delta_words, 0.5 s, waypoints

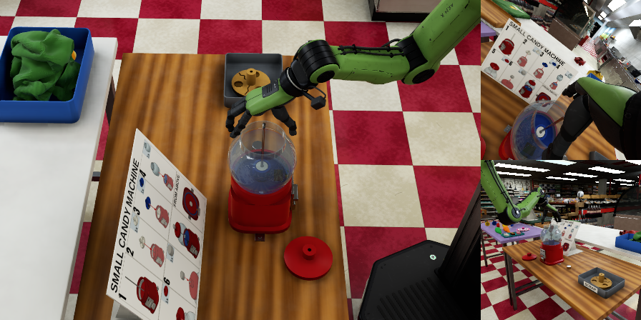R 57 1112 1003, -1 100 0, -100 -1 -1, 96, tips 15 -20 118, 21 110 122, 4 114 120, -13 114 117. Base. Camera 1406, 1 77 64, 100 -1 0

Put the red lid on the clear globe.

R up 64 cw 3t500500500i501504497m500500500r500500500 B500500500
